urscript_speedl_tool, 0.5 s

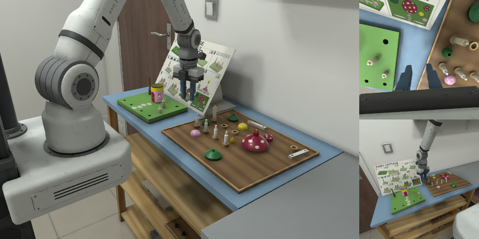R 35 435 1099, 0 100 1, 82 0 -57, 28. Base. Camera 1342, 0 44 90, 100 -1 0

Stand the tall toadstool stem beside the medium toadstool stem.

speedl(in_tool([0.067, 0.165, -0.009, 0.01, -0.01, 0.18]), a=5)
rq_move(189)
set_base([0.000, 0.000, 0.000])
